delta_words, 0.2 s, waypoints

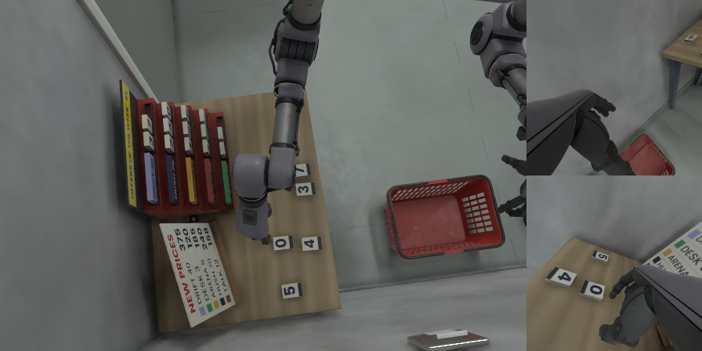R 5 1052 108, 18 98 7, -15 10 -98, 28, tips 15 16 124, 23 76 126, 5 43 74, -11 40 66, -27 38 59. L 549 914 185, -6 98 18, 3 -18 98, 96, tips 15 12 123, 26 -105 124, 5 -106 125, -16 -106 122, -40 -102 103. Base. Camera 1101, 0 98 22, 100 0 0

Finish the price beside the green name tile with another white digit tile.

R right 12 down 11 near 29 tipnear 2 ccw 3 tipright 15t500500500i500500500m500500499r500500500l500500500 L right 0 tipaway 0 B500500500
